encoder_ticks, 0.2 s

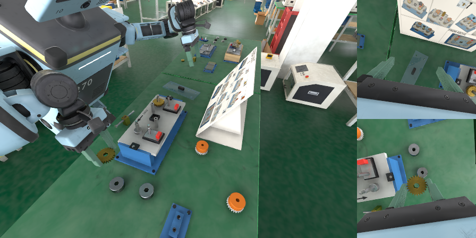R joints 125 69 -79 138 -92 94 67, 403 -279 146, 25 0 -97, 3 -100 1, 51. L joints 108 63 -51 121 -97 106 53, 480 320 197, 31 0 -95, 1 -100 0, 110. Torso joints 348. Base. Camera 683 -446 533, -25 68 -69, 93 36 2
3472,2833,1148,3618,1005,3115,2809,51,3273,2764,1463,3427,943,3249,2656,110,348,0,0,2048

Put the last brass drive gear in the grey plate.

3520,2740,1165,3597,1062,3137,2813,37,3269,2763,1468,3428,943,3251,2655,110,348,0,0,2048
